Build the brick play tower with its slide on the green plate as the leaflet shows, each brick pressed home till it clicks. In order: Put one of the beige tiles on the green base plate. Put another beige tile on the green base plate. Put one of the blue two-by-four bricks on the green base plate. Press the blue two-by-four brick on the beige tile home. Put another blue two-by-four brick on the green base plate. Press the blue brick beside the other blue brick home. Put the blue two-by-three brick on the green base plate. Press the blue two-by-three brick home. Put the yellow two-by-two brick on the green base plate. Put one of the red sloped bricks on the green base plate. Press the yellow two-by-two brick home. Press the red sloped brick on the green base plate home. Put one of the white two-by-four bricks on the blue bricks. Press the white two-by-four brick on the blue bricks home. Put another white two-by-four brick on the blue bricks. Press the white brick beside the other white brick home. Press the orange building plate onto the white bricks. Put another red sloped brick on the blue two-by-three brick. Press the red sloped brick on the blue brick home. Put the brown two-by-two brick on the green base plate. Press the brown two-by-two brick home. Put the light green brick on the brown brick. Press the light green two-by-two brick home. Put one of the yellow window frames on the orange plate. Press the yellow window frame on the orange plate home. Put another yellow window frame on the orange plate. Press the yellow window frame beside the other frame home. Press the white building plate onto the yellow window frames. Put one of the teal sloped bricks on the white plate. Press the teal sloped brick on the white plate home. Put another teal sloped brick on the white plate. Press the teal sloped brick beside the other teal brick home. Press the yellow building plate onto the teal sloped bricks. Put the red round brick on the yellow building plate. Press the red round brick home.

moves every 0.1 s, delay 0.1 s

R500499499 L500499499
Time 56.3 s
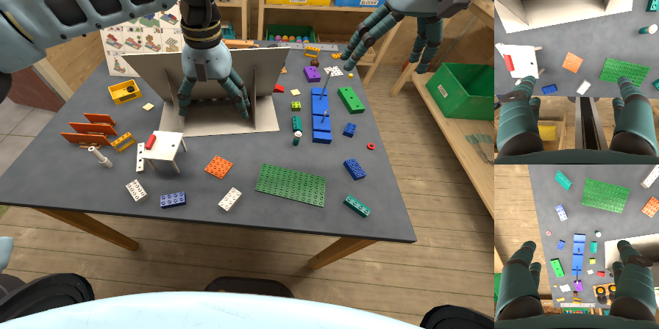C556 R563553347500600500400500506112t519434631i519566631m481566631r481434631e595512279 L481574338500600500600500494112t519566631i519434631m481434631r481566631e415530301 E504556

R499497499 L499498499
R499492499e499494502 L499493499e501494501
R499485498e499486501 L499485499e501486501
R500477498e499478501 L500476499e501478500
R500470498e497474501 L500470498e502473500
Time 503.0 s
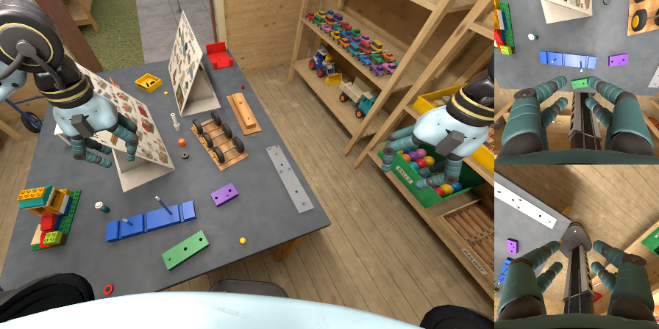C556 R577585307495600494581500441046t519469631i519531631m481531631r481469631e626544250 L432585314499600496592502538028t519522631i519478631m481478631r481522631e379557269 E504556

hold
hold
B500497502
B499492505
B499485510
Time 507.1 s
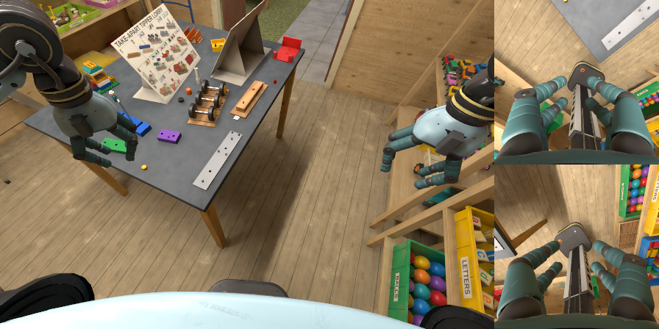C556 R577585307495600494581500441046t519469631i519531631m481531631r481469631e625544250 L431585315499600496592502538028t519522631i519478631m481478631r481522631e379557269 E504556

hold
hold
hold
B503498502
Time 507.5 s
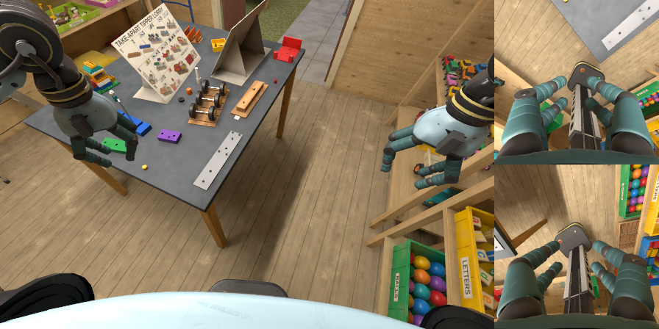C556 R577585307495600494581500441046t519469631i519531631m481531631r481469631e625544250 L431585315499600496592502538028t519522631i519478631m481478631r481522631e379557269 E504556

B507494505
B511491507
B515488510
B520484513
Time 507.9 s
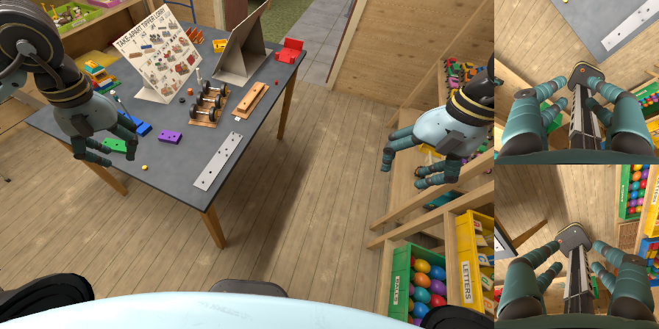C556 R577585307495600494581500441046t519469631i519531631m481531631r481469631e627544253 L432585315499600496592502538028t519522631i519478631m481478631r481522631e380557270 E504556

B524481516
B528478518
B532475521
B536472523
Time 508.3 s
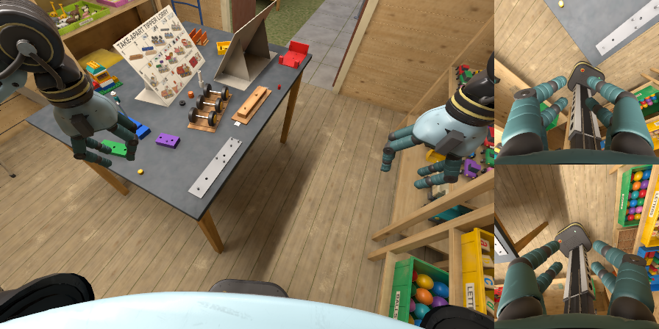C556 R577585307495600494581500441046t519469631i519531631m481531631r481469631e627544254 L432585315499600496592502538028t519522631i519478631m481478631r481522631e380557270 E504556

B539470525
B542467527
B545465529
B548463531
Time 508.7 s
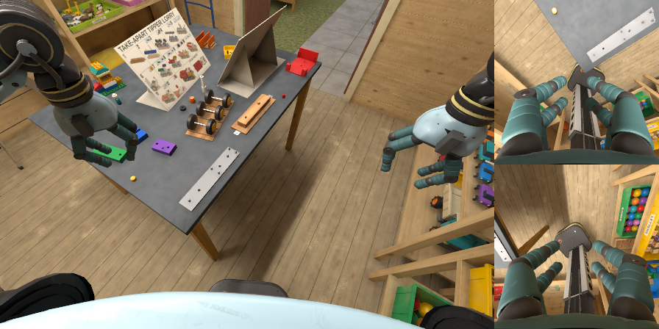C556 R577585307495600494581500441046t519469631i519531631m481531631r481469631e628544255 L432585315499600496592502538028t519522631i519478631m481478631r481522631e381557270 E504556

B550462533
B553460535
B555458536
B556457536
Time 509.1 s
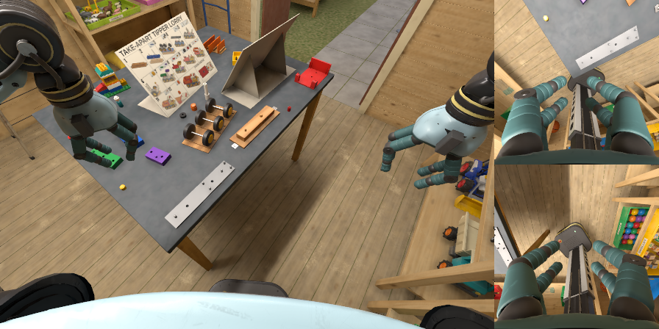C556 R577585307495600494581500441046t519469631i519531631m481531631r481469631e628544256 L432585315499600496592502538028t519522631i519478631m481478631r481522631e381557271 E504556

B557456537
B559455538
B560455539
B560455539
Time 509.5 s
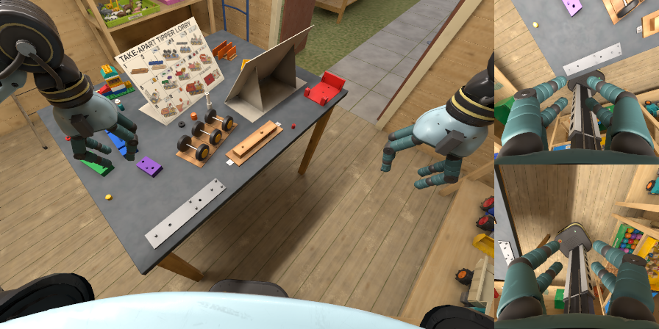C556 R577585307495600494581500441046t519469631i519531631m481531631r481469631e628544256 L431585315499600496592502538028t519522631i519478631m481478631r481522631e381557271 E504556

B560455539
B560455538
B559455538
B558456537
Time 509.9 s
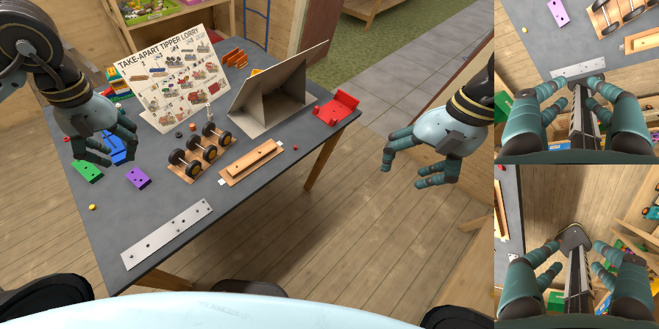C556 R577585307495600494581500441046t519469631i519531631m481531631r481469631e628544255 L431585315499600496592502538028t519522631i519478631m481478631r481522631e381557270 E504556

B556457537
B555458536
B553459534
B551461532
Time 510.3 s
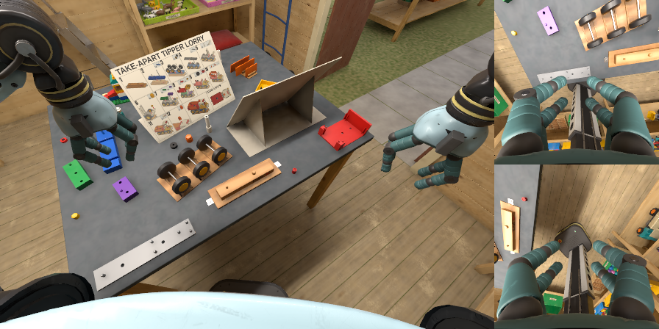C556 R577585307495600494581500441046t519469631i519531631m481531631r481469631e627544255 L431585314499600496592502538028t519522631i519478631m481478631r481522631e380557270 E504556

B548463531
B545465530
B542467528
B539469526
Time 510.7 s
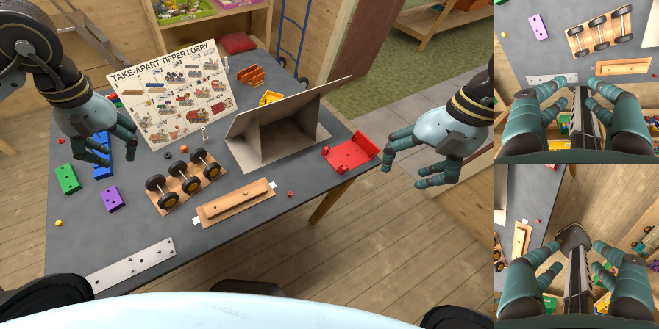C556 R577585306495600493581500441046t519469631i519531631m481531631r481469631e627544253 L431585314499600496592502538028t519522631i519478631m481478631r481522631e380557269 E504556

B536472523
B532475521
B528478519
B524481516
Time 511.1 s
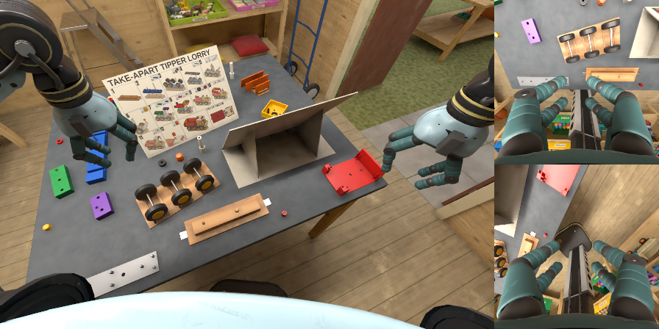C556 R577585306495600493581500441046t519469631i519531631m481531631r481469631e626544252 L431585314499600496592502538028t519522631i519478631m481478631r481522631e379557269 E504556

B521484513
B516487510
B512490508
B507494505
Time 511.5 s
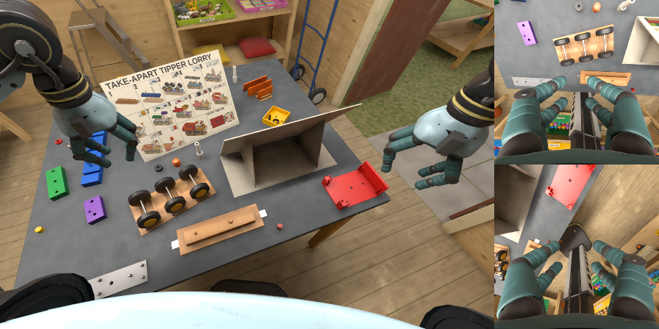C556 R577585306495600493581500441046t519469631i519531631m481531631r481469631e626544250 L431585314499600496592502538028t519522631i519478631m481478631r481522631e379557268 E504556

hold
hold
hold
hold
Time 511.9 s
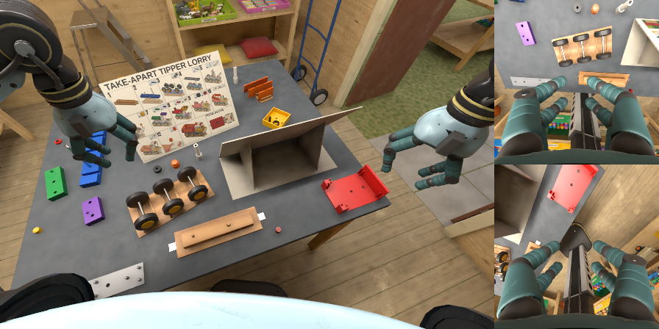C556 R577585306495600494581500441046t519469631i519531631m481531631r481469631e626544250 L431584314499600496592502538028t519522631i519478631m481478631r481522631e379557269 E504556

hold
hold
hold
hold
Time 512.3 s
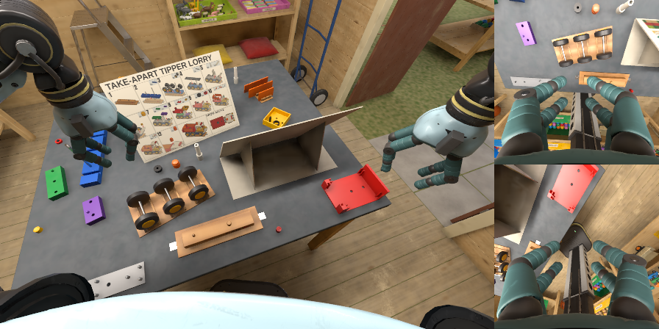C556 R577585307495600493581500441046t519469631i519531631m481531631r481469631e625544250 L432585315499600496592502538028t519522631i519478631m481478631r481522631e379557269 E504556

hold
L513501496500501500500e503500508
L527503493500503500500e507499516
L543512489500507500500e512501524
